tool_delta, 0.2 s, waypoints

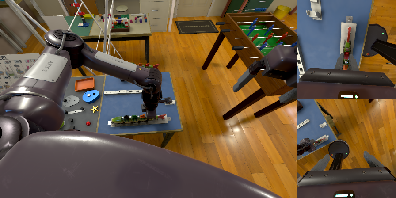R 309 269 182, 0 100 0, 95 0 -30, 110. L 9 619 263, -1 100 0, 7 0 -100, 18. Base. Head 18 59. Camera 1498, 0 86 51, 100 0 0

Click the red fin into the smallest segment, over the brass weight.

R500500500500500500500 L500500500500500500500 B500500500
